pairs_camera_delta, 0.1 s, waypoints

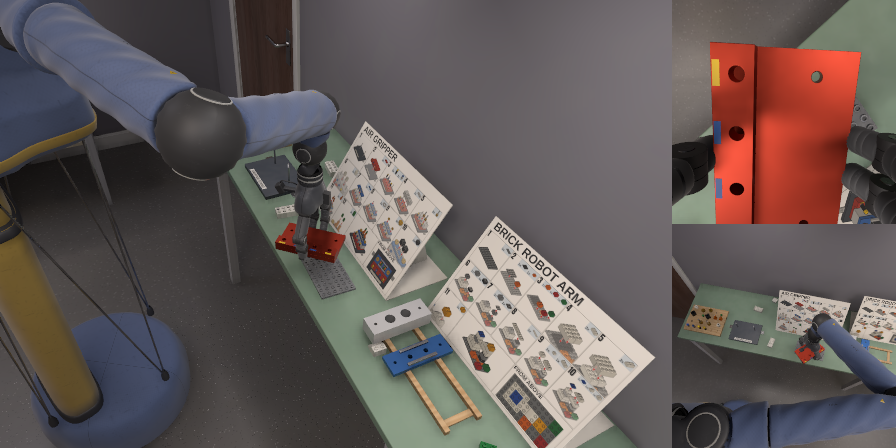R -64 34 1318, -2 76 64, 31 -61 73, 89, tips 0 -57 177, 15 55 178, -15 55 178. Base. Camera 1004, 4 -76 -65

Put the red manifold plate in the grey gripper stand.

position x=-53 y=-70 z=+68 rotation rx=+0.2 ry=+7.7 rz=+7.2 grip=-14 thumb thumb_x=+0 thumb_y=+39 thumb_z=-8 index index_x=+0 index_y=-31 index_z=-5 middle middle_x=+0 middle_y=-31 middle_z=-5 | base forward=+0 left=+0 turn_left=+0.0
